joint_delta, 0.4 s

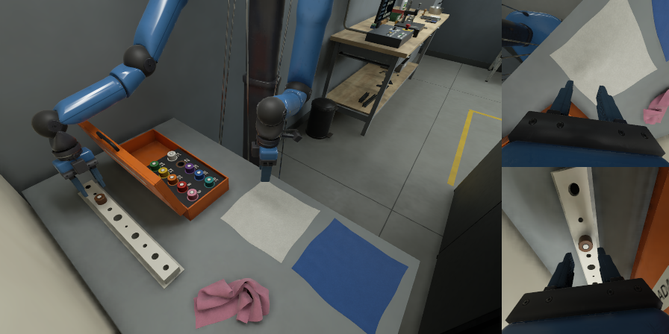R joints 12 38 45 13 -82 -86, 646 -282 101, 7 22 -97, -96 29 0, 45. L joints -1 -5 116 0 -111 -64, 397 210 152, 0 0 -100, 90 43 0, 45. Torso joints 845. Base. Camera 937 364 701, -68 -25 -69, -38 92 4

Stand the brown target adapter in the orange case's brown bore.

R499513441502547490500 B500500500
